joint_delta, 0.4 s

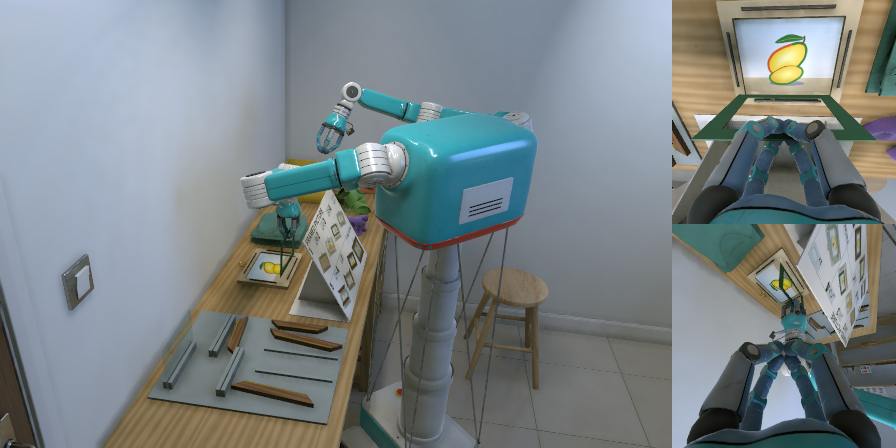R joints 85 5 -47 52 91 -80 -89, 491 144 397, -13 57 -81, -81 41 41, 5, tips 0 -9 124, 9 0 123, 0 9 123, -9 0 123. L joints 46 60 -62 103 -110 82 53, 415 323 148, -4 4 -100, 100 3 -3, 0, tips 0 6 122, 6 0 122, 0 -6 122, -6 0 122. Torso joints 579. Base. Camera -1107 1143 1079, 74 -49 -46, -54 -84 4

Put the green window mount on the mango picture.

R500500500500500500500499t500500499i500500500m500499500r500500500 L493495500497493488508500t500469472i462500458m500538458r538500458 B500500500
